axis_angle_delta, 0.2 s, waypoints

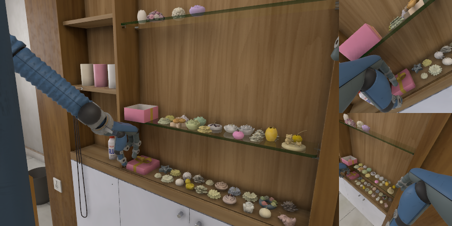R 649 -271 531, -6 25 -97, 97 26 0, 154, tips 26 -17 196, 37 167 198, 7 168 200, -22 168 194. L 803 473 86, 20 10 -97, -97 -7 -21, 20, tips 26 -43 198, 32 -107 200, 7 -70 119, -18 -65 106. Camera 116 -226 509, 80 56 -22, 57 -82 0

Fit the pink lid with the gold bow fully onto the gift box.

right position: 0.0 0.0 0.0; rotation: 0.95 0.27 0.17 0.1; thumb: 0.0 0.0 0.0; index: 0.0 0.0 0.0; ring: 0.0 0.0 0.0
left position: 3.8 -0.1 -0.5; rotation: 0.34 -0.91 0.21 0.6; gripper: 2.0; thumb: 0.0 0.0 0.0; index: 0.1 0.0 0.0; middle: 0.0 0.0 0.0; ring: 0.0 0.0 0.0
